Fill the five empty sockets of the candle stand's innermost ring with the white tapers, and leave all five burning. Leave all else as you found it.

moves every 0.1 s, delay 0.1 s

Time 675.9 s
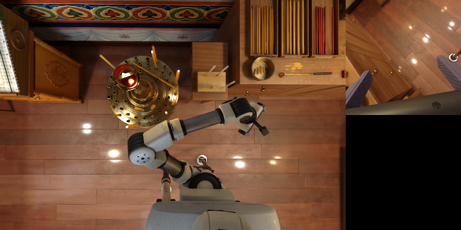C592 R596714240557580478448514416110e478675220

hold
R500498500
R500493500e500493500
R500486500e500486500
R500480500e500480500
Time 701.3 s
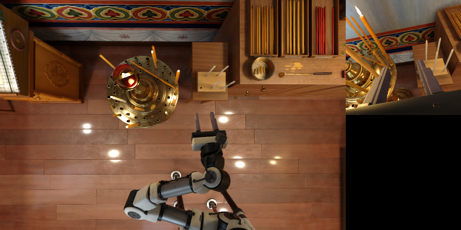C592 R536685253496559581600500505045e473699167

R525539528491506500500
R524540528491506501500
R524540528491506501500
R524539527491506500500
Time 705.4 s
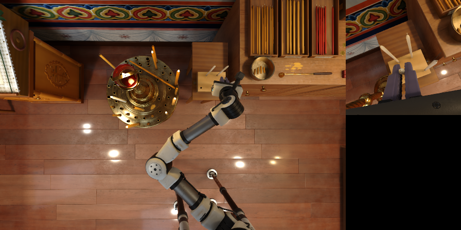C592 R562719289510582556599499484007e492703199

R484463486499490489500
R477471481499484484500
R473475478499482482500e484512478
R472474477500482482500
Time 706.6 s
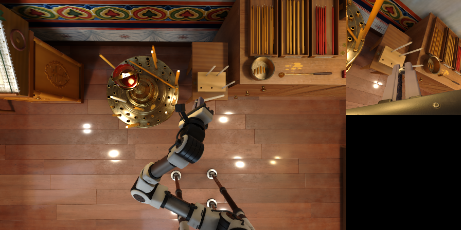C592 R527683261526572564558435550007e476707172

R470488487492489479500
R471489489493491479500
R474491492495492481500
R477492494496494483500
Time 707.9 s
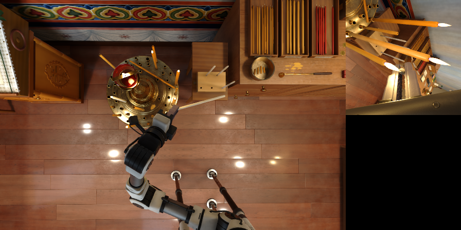C592 R509676255546564561514427566007e475711165

hold
hold
hold
hold
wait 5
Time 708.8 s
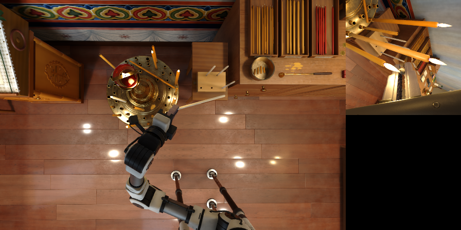C592 R509676255546564561514427566007e475711165

hold
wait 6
R511499503500498501500e502499506
R522496507500496504500
R529491513500494507500
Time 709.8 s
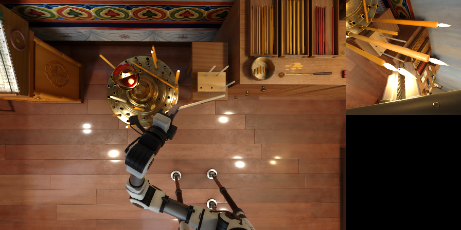C592 R511676256544565562514427567007e475710168

R528485520499492510500
R519477531498490515500
R507470540498489519500
R495469546497490522500
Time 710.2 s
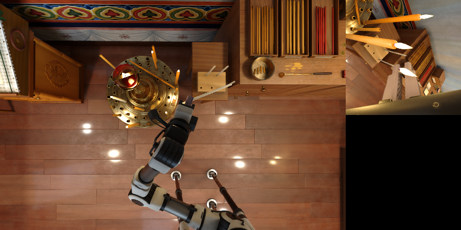C592 R521668267524573564519431570007e478689178

R487472548496491524500
R479479546495493526500
R473486541493495526500
R465496533490498525500
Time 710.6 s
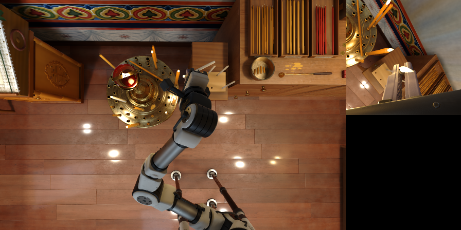C592 R515658286489579560532446578007e489665190

R460506524487500524500
R457516512484502522500
R458524502482503520500
R463528493482504516500
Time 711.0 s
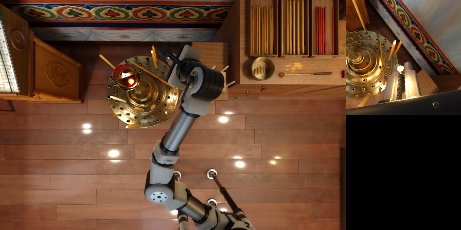C592 R499661295462582543547476585007e496658195

R470529488484503512500e495508499
R482527490490501507500
R494523496
R499513499
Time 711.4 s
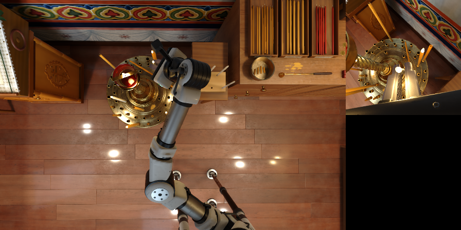C592 R489671291451582530551499586007e494660194

hold
R500500500
hold
R500501500
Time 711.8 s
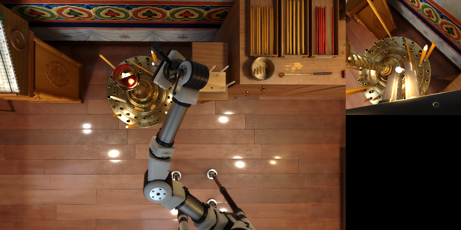C592 R489675291451582529551500586007e493662194

R500503499
R500505498
R500506499
R500505500
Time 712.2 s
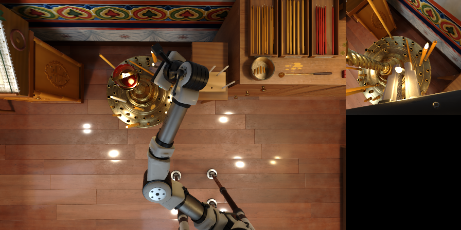C592 R489677291451582530551500586007e492663193

R500505500
R500504500
R500505500
R500505500
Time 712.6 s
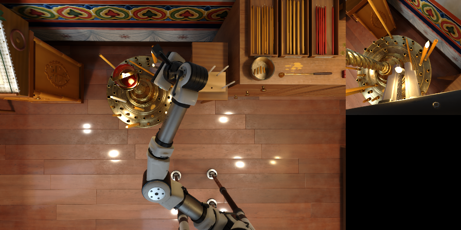C592 R489678291451582530551500586007e492664193

hold
hold
hold
R500505500
R500510500
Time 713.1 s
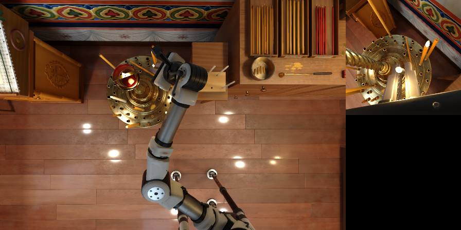C592 R489680291451582530551499586007e491665193

R500510500
R500506500
hold
R500502500
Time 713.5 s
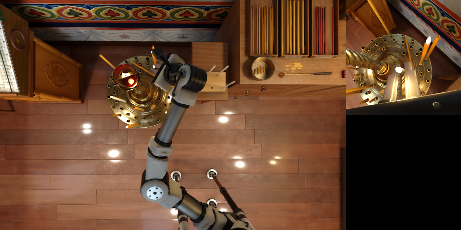C592 R489682291451582530551500586007e491666193

hold
hold
R499502500499500500515
hold
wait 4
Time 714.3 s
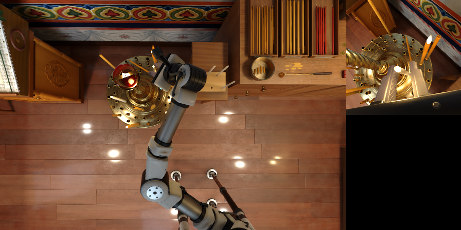C592 R489683291451582529551500586022e491666193

R503493499
R507483496
R510472494
R513464492
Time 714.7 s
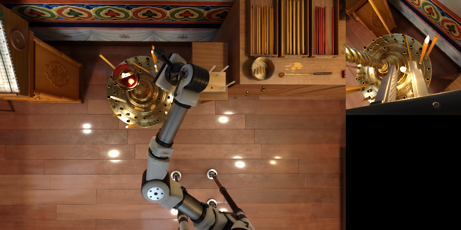C592 R490678290451582529551500586022e491665193

R511469494
R506484497
hold
hold
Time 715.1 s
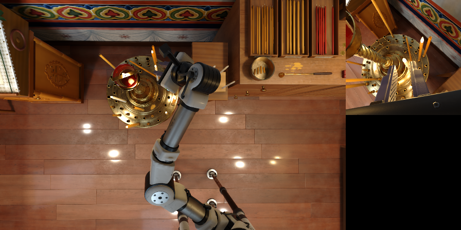C592 R494668288451582529551500586022e494658193

hold
hold
R509492498503503500500
R521484495507507500500
R535478493510512501500
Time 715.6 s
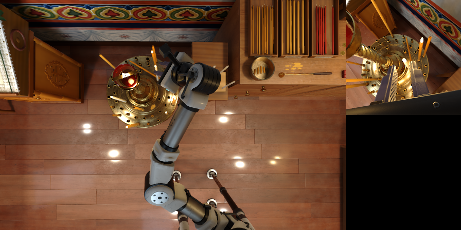C592 R497666287452581533554498584022e493657191

R544480493511516503500
R550491495511520504500
R552506498510523505523e488516493
R548524502506523506500e489523498
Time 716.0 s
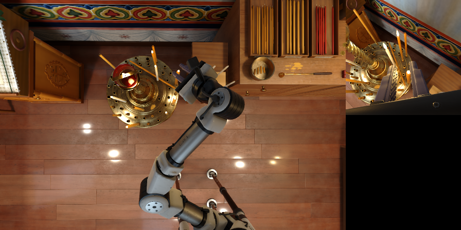C592 R516660284460572557573488567022e489660186

R541537506503523506500e490527501
R533546510500522505500e492529503
R528550511498520504500e493531504
R526552511496519503500
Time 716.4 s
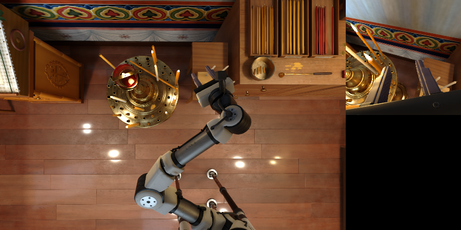C592 R532676287475566570592493539045e485672187

R525553512495519501500
R524553512495519501500
R523553512495518501500
R522552512495517501500
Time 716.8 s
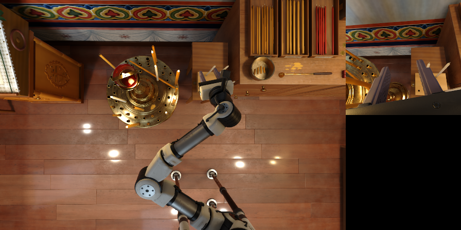C592 R542699292492571570599498513045e485684190

R521550512495516501500
R519545511496515500500
R515539510496512500500
R510530509497509501500
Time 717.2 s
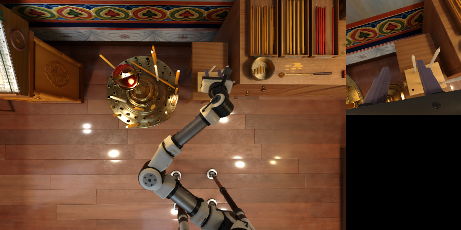C592 R550717297505575566600499492045e486692193

R507520507499506501500
R504511504500503500500
hold
hold
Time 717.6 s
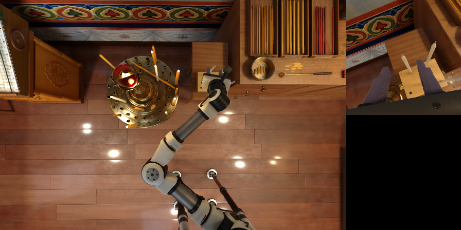C592 R554727300511577563598500483045e488697195

hold
hold
R501506505
R502512510
R503517513
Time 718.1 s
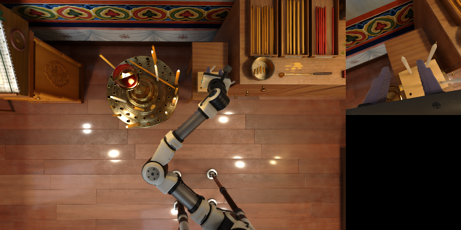C592 R554729302511576563599500483045e489698196

R503517514
R502513511
R502509507500501500500
hold
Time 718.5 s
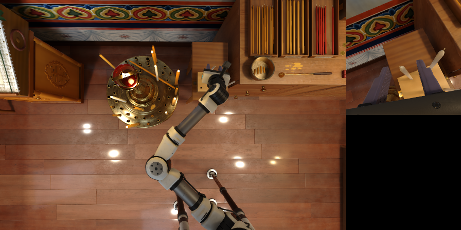C592 R555735307511577563598500482045e492701199

R500501501
hold
R500500500500500500460
R500500500500500500460
R500500500500499500460
hold
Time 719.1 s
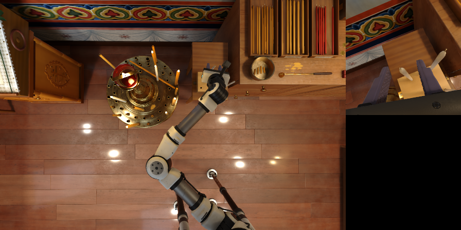C592 R555735307512577563598500482045e492701199

R500500500500500500460
hold
hold
hold
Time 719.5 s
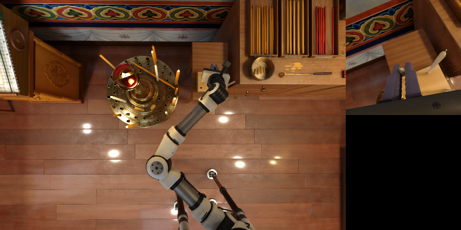C592 R555735307511577563598500482007e492701199

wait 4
R500487500
R500473500
R500460500
R499453499
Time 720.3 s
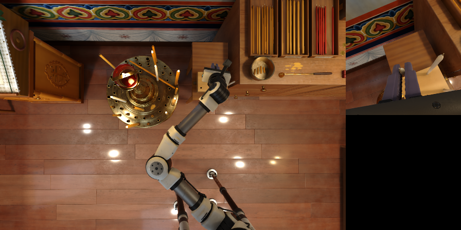C592 R555728307511577563598500483007e492696200

R496451495499497497500
R493455488497493494500
R488464478496487489500
R483472471496483485500
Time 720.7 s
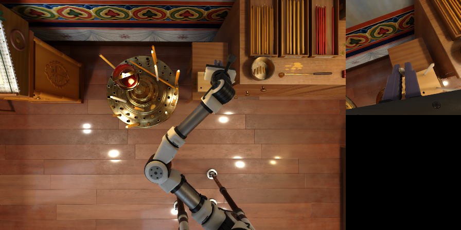C592 R553708303512578562599493490007e490687198

R480476468497480483500
R480477467497480483500
R481477467497480483500
R480477467498480482500
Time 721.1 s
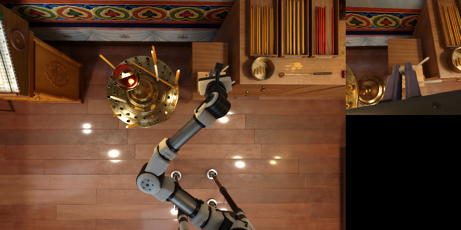C592 R546699291513577562595472515007e484687190

R479476467499480482500
R478476467499481482500
R476477466498481481500
R474479466497482480500
